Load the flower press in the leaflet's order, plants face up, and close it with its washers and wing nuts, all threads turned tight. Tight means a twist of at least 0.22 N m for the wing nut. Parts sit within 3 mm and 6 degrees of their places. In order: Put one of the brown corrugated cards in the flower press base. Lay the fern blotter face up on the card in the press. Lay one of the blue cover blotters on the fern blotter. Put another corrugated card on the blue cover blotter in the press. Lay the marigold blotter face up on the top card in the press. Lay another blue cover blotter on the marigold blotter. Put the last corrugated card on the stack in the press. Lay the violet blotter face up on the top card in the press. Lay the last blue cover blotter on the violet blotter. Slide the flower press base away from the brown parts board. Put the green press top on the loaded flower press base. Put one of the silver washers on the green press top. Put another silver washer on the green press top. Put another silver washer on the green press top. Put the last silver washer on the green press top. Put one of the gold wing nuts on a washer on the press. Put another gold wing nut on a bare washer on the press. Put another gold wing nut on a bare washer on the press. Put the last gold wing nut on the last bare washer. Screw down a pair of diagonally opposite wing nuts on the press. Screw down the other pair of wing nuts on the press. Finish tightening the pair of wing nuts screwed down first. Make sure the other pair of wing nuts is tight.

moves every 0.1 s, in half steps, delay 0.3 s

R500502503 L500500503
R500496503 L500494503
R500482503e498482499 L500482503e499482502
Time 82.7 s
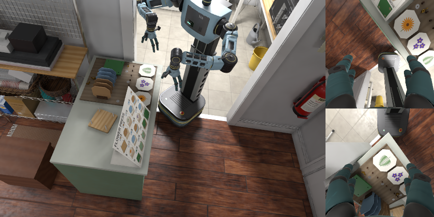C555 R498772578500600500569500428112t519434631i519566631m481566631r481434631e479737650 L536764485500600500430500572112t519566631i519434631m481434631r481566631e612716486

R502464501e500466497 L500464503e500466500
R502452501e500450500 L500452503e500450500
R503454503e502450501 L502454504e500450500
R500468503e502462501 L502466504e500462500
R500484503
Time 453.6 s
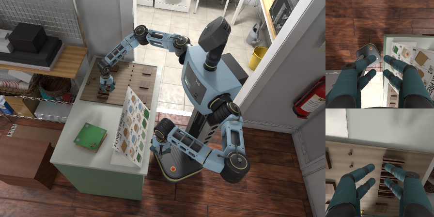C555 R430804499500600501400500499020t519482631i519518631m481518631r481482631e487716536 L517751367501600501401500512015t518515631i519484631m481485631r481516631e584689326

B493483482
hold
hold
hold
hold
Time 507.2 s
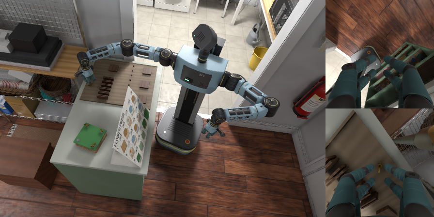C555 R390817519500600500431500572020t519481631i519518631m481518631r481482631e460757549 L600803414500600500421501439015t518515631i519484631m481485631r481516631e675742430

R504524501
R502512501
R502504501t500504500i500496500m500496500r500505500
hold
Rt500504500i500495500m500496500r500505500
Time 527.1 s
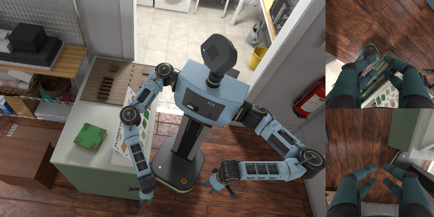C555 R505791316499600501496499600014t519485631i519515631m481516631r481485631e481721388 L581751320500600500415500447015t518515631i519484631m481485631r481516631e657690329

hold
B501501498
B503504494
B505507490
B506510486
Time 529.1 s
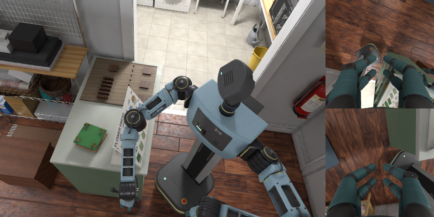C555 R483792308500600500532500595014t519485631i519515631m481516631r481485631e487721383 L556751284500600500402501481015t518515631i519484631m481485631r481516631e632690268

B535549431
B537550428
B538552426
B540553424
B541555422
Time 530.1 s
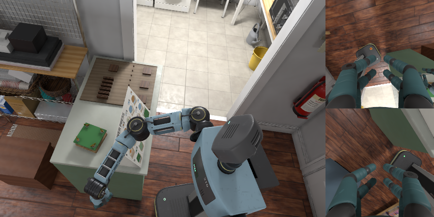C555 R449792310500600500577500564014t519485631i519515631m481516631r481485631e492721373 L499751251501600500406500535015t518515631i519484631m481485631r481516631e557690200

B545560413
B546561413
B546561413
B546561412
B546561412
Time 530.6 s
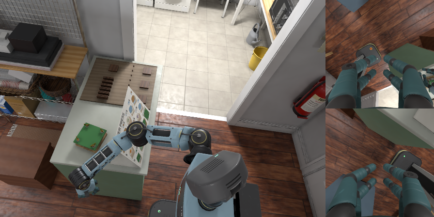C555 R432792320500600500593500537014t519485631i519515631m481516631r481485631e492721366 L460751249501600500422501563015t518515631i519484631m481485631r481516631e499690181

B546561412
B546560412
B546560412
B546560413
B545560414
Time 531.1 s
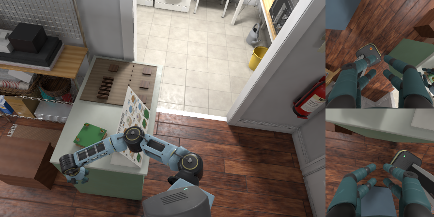C555 R418792335500600500600500504014t519485631i519515631m481516631r481485631e490721359 L421751258500600500447500585015t518515631i519484631m481485631r481516631e436690182

B544559416
B543558417
B543557418
B542557419
B541556420
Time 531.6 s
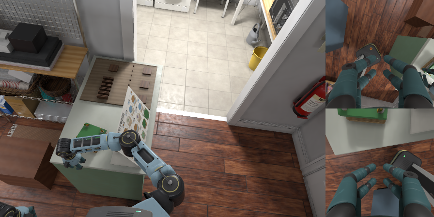C555 R409792354500600500596500472014t519485631i519515631m481516631r481485631e485721354 L388751280500600500477501597015t518515631i519484631m481485631r481516631e378690203

B540554422
B539552425
B538551428
B536549430
B535548432
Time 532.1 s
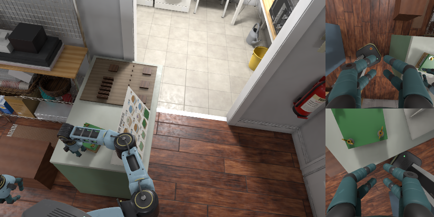C555 R407792373500600500583500445014t519485631i519515631m481516631r481485631e480721350 L365751309500600499507501600015t518515631i519484631m481485631r481516631e332690238

B533546434
B532544437
B530542441
B529540444
B527538447
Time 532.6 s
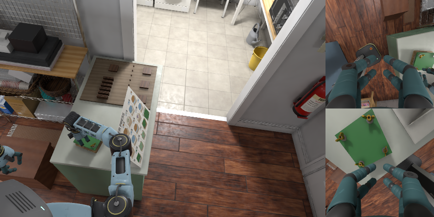C555 R410792387500600500568500427014t519485631i519515631m481516631r481485631e475721348 L354751335500600499530501595015t518515631i519484631m481485631r481516631e303690279

B525536450
B523533453
B521530457
B519528461
B518526464
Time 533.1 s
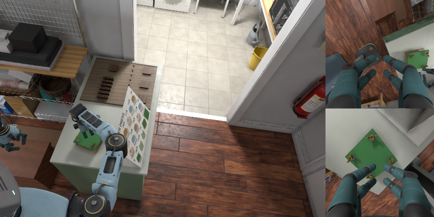C555 R416792401500600500550500413014t519485631i519515631m481516631r481485631e470721348 L349751362500600499551501586015t518515631i519484631m481485631r481516631e287690316

B516523468
B513520472
B511517476
B510514480
B508512484
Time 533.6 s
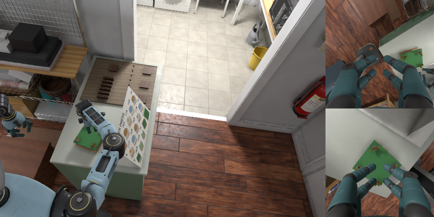C555 R421792408500600500537500407014t519485631i519515631m481516631r481485631e467721348 L349751379500600499562501578015t518515631i519484631m481485631r481516631e282690343

B506509488
B504506492
hold
hold
hold
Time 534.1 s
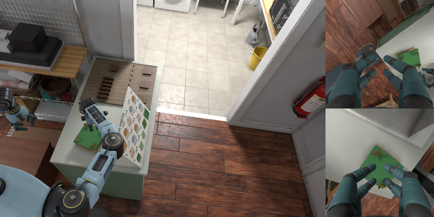C555 R423792411500600500531500405014t519485631i519515631m481516631r481485631e466721348 L350751387500600499567501574015t518515631i519484631m481485631r481516631e280690357

hold
hold
hold
R501502498 L501502498
R502512497e497514501 L502512497e502512501
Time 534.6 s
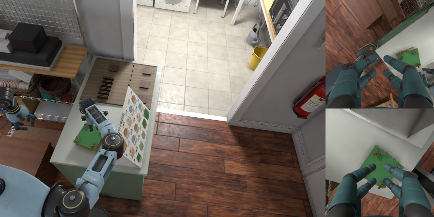C555 R424792411500600500531500405014t519485631i519515631m481516631r481485631e465721348 L351751387500600500567500574015t518515631i519484631m481485631r481516631e280690358

R502528497e497532501 L502528497e502530501
R502546497e497548501 L502546497e502548501
R501556498e497558501 L501556498e502558501
R501556498e497558501 L501556498e502560501
R501546498e497548501 L501546498e502548501
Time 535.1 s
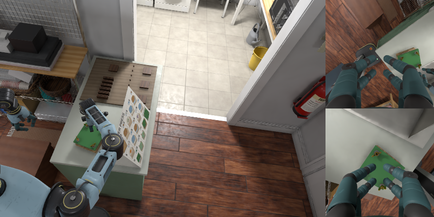C555 R423794411500600500531500405014t519485631i519515631m481516631r481485631e465723348 L351753387500600500567500574015t518515631i519484631m481485631r481516631e280692358

Re497530501 Le501532503
hold
hold
hold
hold
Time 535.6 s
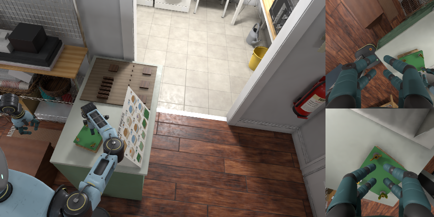C555 R423804411500600500531500405014t519485631i519515631m481516631r481485631e465733348 L351763387500600499567501574015t518515631i519484631m481485631r481516631e280702358

E503500
E521500
E551500
E585500
E610500
E619500
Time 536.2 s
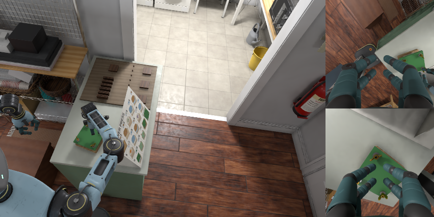C555 R423804411500600500531500405014t519485631i519515631m481516631r481485631e465734348 L351763387500600499567500574015t518515631i519484631m481485631r481516631e280703358

E611500
E586500
hold
hold
hold
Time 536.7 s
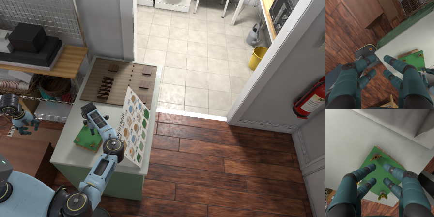C555 R423804411500600500531500405014t519485631i519515631m481516631r481485631e465734348 L351763387500600499567500574015t518515631i519484631m481485631r481516631e280703358

hold
hold
hold
hold
hold
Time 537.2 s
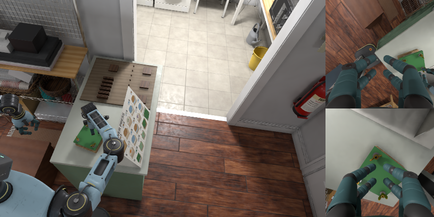C555 R423804411500600500531500405014t519485631i519515631m481516631r481485631e465734348 L351763387500600499567500574015t518515631i519484631m481485631r481516631e280703358

Re497482505
Re493466513
Re493452513
Re490450514
hold
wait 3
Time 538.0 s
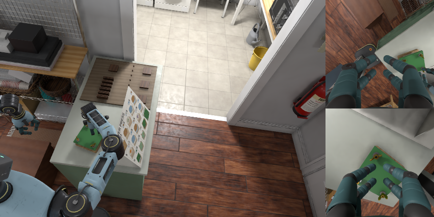C555 R423804411500600500531500405014t519485631i519515631m481516631r481485631e465727350 L351763387500600499567501574015t518515631i519484631m481485631r481516631e280703358

hold
B501500500
B507502500
B518504500
B525506500
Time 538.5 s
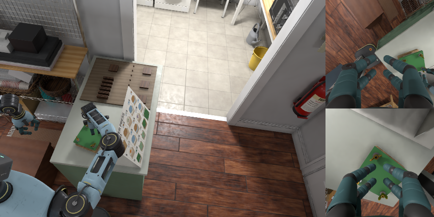C555 R423804411500600500531500405014t519485631i519515631m481516631r481485631e464725351 L351763387500600499567501574015t518515631i519484631m481485631r481516631e280703358

B523506501
R501502502 L501502502 B513504501
hold
hold
hold
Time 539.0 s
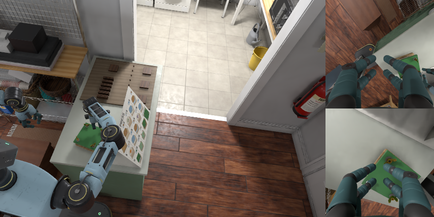C555 R423805423500600499531499405014t519485631i519515631m481516631r481485631e464725360 L350764398500600499567501574015t518515631i519484631m481485631r481516631e280703367

hold
L501504510
hold
hold
hold
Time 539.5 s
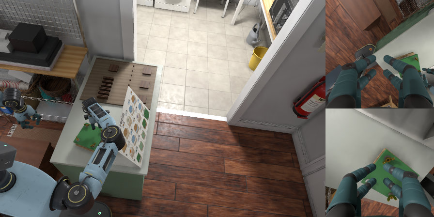C555 R423804420500600500531500405014t519485631i519515631m481516631r481485631e464725360 L350763396500600500567500574015t518515631i519484631m481485631r481516631e280703367

hold
hold
hold
R503500497500488500500 L508516500500506500500
R505498490500474500500 L518536497500512500500
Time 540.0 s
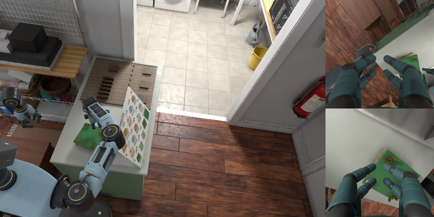C555 R423804421500600500531500405014t519485631i519515631m481516631r481485631e464725361 L350763396500600500567500574015t518515631i519484631m481485631r481516631e280703367

R513494481500446500500 L534574494500522500500
R519494473500418500500 L553602494500536500500
R524494470500394500500 L584604493502558499500
R525498467500380500500 L615586492502580499500e607518576
R525502465498376501500 L644554491501598497500e630512577
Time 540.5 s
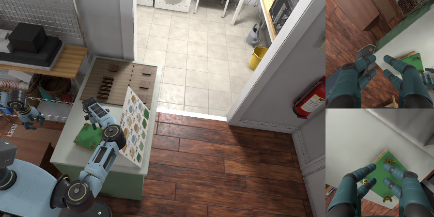C555 R424804420500600500547500412014t519485631i519515631m481516631r481485631e465725360 L353770397500600499572501569015t518515631i519484631m481485631r481516631e281704369

R525504465498378501500 L660534488501608497500e647510570
R522504468498396501500 L647544488501600497500e642522555
R517504474500420500500 L622568490501584498500
R509502483500448500500 L591590491501564498500
L567598494501548496500
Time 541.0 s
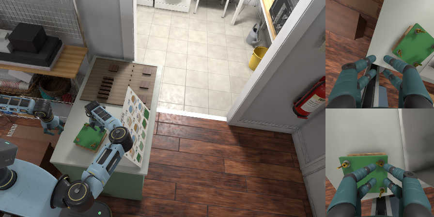C555 R428804414500600500596500473014t519485631i519515631m481516631r481485631e473723357 L377784396499600499598502519015t518515631i519484631m481485631r481516631e302707383

L546586494501534496500
L530566495501524498500
hold
L508518498
hold
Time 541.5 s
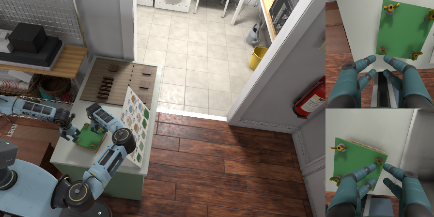C555 R430804411500600500600500502014t519485631i519515631m481516631r481485631e476723356 L393801395499600499598501480015t518515631i519484631m481485631r481516631e322716389

hold
hold
hold
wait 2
R501500497
hold
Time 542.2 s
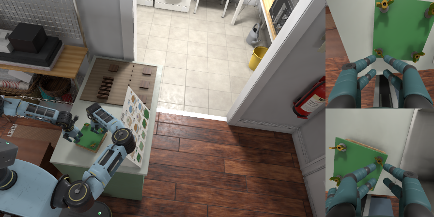C555 R430804411500600500600500502014t519485631i519515631m481516631r481485631e476723356 L394804395499600500597500476015t518515631i519484631m481485631r481516631e325719389

hold
R501510496500502500500 L499508498502502499500
R499520496 L499518498
R499528496 L499528498500490500500
R499532496500498500500 L501532497500478500500
R499532498 L501532498500478500500
R499530498500506500500 L501530496500492500500
R493524498500542500500 L494524500499540498500
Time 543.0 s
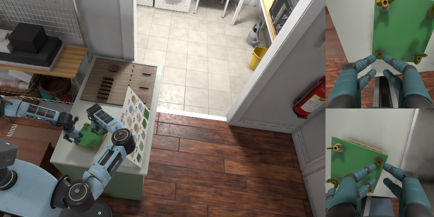C555 R430808411500600500600500501014t519485631i519515631m481516631r481485631e476724356 L395807395500600500597500478015t518515631i519484631m481485631r481516631e325720389

R485516500500584500500 L486516502499590498500
R480508504502616499500 L480508508501628498500e492494500
R479504506502634499500 L481504512502646499500e492490500
R483502512500640500500 L484502517502654499500e496486501
R486500515500642500500 L488502521500656500500
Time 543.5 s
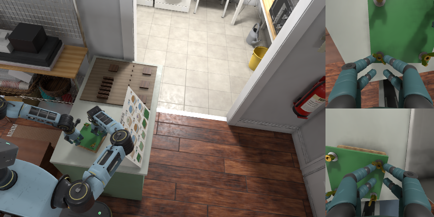C555 R429813411500600499597500476015t519484631i519515631m481516631r481485631e474728356 L394812395500600500591500459015t518515631i519484631m481485631r481516631e326723389

R489500518500642500500 L493500523500656500500
R493498517500630500500 L498498521500644500500
R496498507500570500500 L499498511500580500500
R501496498500498500500 L499496498500504500500i500501499
R506492486502426499500e510488499 L500492485500428500500
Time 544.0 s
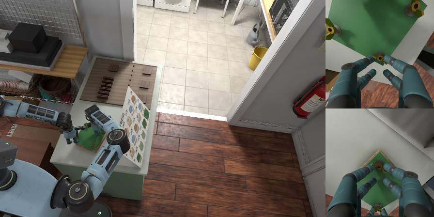C555 R426813414500600500537500407015t518484631i519516631m481516631r481485631e470729358 L391813399500600500511500401016t518516631i519484631m481485631r481516631e324721389

R511486480502380499500 L504486478500380500500
R514482479500354500500 L507482477500354500500
R517480480500342500500 L511480476500344500500i500500501
R522480485500340500500 L516482478500338500500e511496501
R524482489500338500500 L519482481500338500500
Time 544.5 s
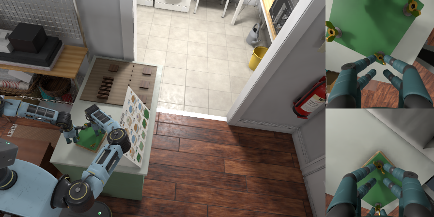C555 R426812413500600500555500417015t519484631i519516631m481516631r481485631e470728358 L391812398500600500527500404015t518516631i519485630m481485631r481516631e324721389

R525486494500338500500 L524486489500338500500
R525492501500336500500 L525492492498338501500
R523496506500336500500 L525496499498336501500
R520498511500338500500 L524498503500336500500
R517498516500338500500 L522498510500336500500e523510499
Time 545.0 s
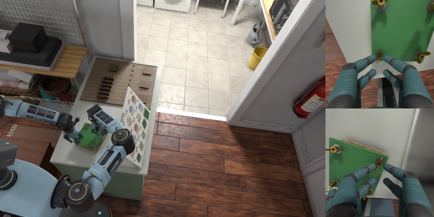C555 R431809411500600500599500511015t519484631i519516631m481516631r481485631e475725356 L395808395500600500598500480015t518516631i519485631m481485631r481516631e325720389

R514498519500338500500 L519500513500338500500e523510499
R508500520500344500500 L514500517500344500500e516508499
R502504520500352500500 L510504518500354500500
R498514520500370500500 L505514517500370500500
R496522514502398499500 L502524514500400500500
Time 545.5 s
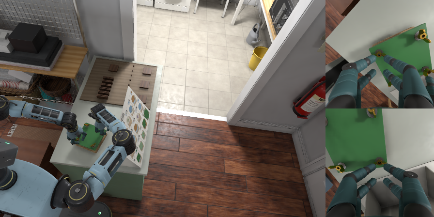C555 R434808414500600500545500589015t519484631i519516631m481516631r481485631e476726355 L399808396500600500570500572015t518516631i519485631m481485631r481516631e329722389

R498524501502474499500 L498526501500476500500
R502520487502556499500 L496520489500556500500
R502512479500618500500 L494512479502618499500
R498506473500648500500e510496497 L490506476502648499500
R494502473500658500500 L485502478500658500500i500500499
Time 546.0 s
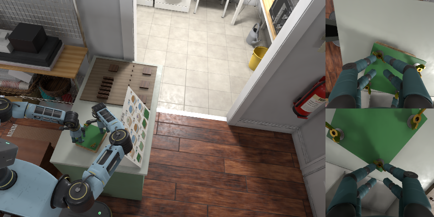C555 R434812417500600500472500596015t519484631i519516631m481516631r481485631e472728357 L400812400500600500503500600015t518516631i519485631m481485631r481516631e331725388

R488502474500662500500 L481500481500662500500
R485502478498664501500 L477500486500662500500e486482502
R480500483498664501500 L474500491500664500500
R478500488498664501500 L474500498500664500500i500501500
R475498493500664500500i500499500 L473500502500664500500
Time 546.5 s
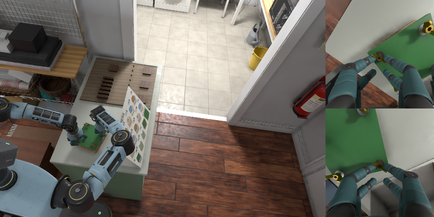C555 R434813413500600500565500576016t519484631i519516631m481516631r481485631e475727356 L398813396500600500585500553016t518516631i519484631m481485631r481516631e330725389

R475500499500664500500 L476498510500662500500
R474500504500664500500t500501499 L477498513500662500500i500502500
R476500511500664500500 L483500518500664500500
R479500515500664500500i500499499 L486500521500664500500
R485498519500664500500 L493500523500664500500e500494500
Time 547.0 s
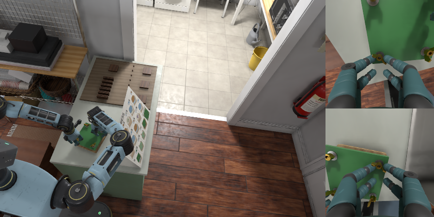C555 R429813411500600500597500475016t518484631i519516631m481516631r481485631e474728356 L393813395500600500585500447016t518516631i519484631m481485631r481516631e326722389

R491498519500650500500t500501500 L496498522500650500500e504492501
R497498509500584500500 L500498513500586500500
R501496498500506500500i500499500 L500496500500506500500
R504492486500430500500 L502492487500430500500
R509486481500380500500t501501500 L504486478500380500500t500498499
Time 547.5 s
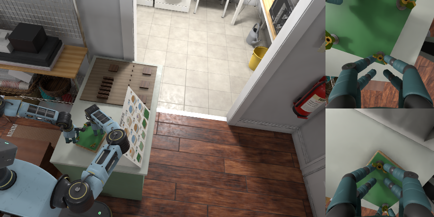C555 R425813415500600500525500403015t518484631i519516631m481516631r481485631e469730358 L391813400500600500494500400015t518516631i519485631m481485631r481516631e325721389

R514482479500354500500e523480493 L507482475500354500500t500499500i500499500
R517480480500342500500i500501500 L511480476500342500500
R522480485500340500500 L516480478500340500500e511496501
R524482489500338500500t500499500 L519484481500338500500e517498501
R525486494500338500500 L523488487500338500500
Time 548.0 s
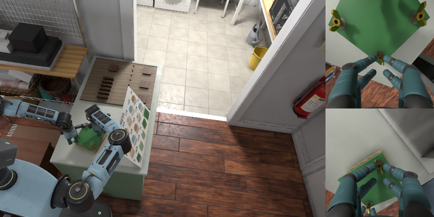C555 R427812413500600500564500423014t519485631i519515631m481516631r481485631e471729357 L391812398500600500537500407014t518515631i519485631m481485631r481516631e324720389

R525490501500338500500 L525490492500338500500
R523496506500338500500 L525494499500336500500
R520498511500338500500 L525496505500336500500
R517498516500336500500 L522500510500336500500
R514498519500338500500 L519500513500338500500e523508499
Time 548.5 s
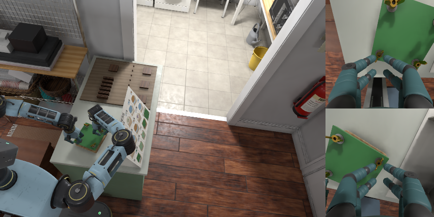C555 R432809412500600500595500532015t519484631i519516631m481516631r481485631e476725356 L396808395500600500600500502015t518515631i519484631m481485631r481516631e327720389

R508500520500344500500 L514502517500344500500
R502504520500352500500 L510504518500354500500
R500514519500370500500 L505514517500370500500
R496522516500390500500 L500522515500390500500
R494522508500426500500i500501501 L499520511500426500500
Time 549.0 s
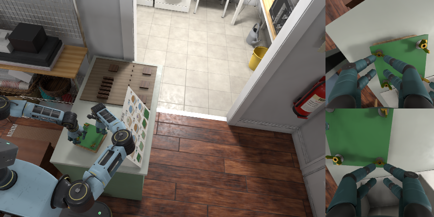C555 R435809415500600500515500599016t519484631i519516631m481516631r481485631e475726356 L400809398500600500544500590015t518515631i519484631m481485631r481516631e330722389

R496522501500458500500i500502502
Ri500503503
Ri500504504 L500502500
R500518492
Ri500506505
